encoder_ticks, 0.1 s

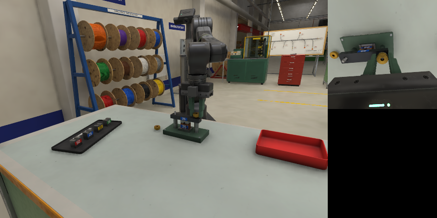R joints 7 33 68 0 80 32, 585 -131 1020, -1 0 -100, 62 78 -1, 27. Torso joints 391. Base. Camera 1241 -298 1257, -95 6 -30, 8 100 -5
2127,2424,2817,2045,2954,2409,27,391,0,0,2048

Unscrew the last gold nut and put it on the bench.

2129,2424,2817,2049,2951,2059,0,391,0,0,2048
